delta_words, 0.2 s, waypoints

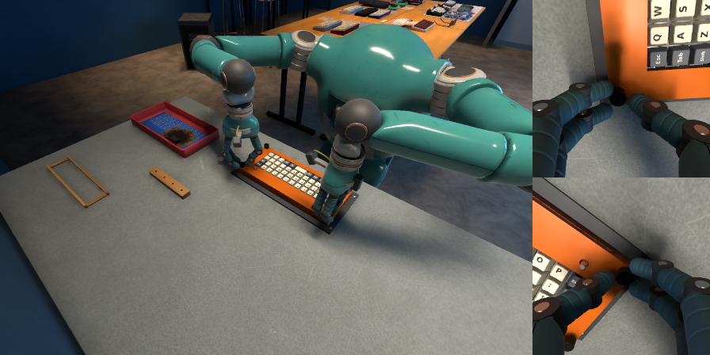R -58 455 537, -1 100 0, -100 -1 -1, 13, tips 0 -15 146, 12 16 147, -12 14 147. L 153 455 365, 0 100 1, 72 0 70, 13, tips 0 15 145, 12 -15 147, -12 -15 147. Base. Camera 501, 1 69 72, 100 -1 0

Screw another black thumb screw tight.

R away 2 ccw 28 open 1t500499500i500499499m500501499 L away 1 ccw 28 open 1t500501500i500499500m500499500
